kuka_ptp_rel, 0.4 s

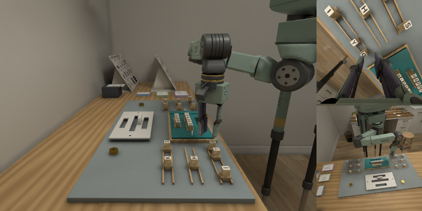R joints 58 98 -76 134 -74 95 36, 552 60 86, 0 -1 -100, 67 -74 0, 28. Torso joints 616. Base. Camera 811 582 340, -18 -94 -30, -98 19 -2

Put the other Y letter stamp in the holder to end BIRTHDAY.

PTP_REL {A1 -9.79, A2 -1.20, A3 -0.81, A4 -2.86, A5 -1.53, A6 1.07, A7 -22.67}
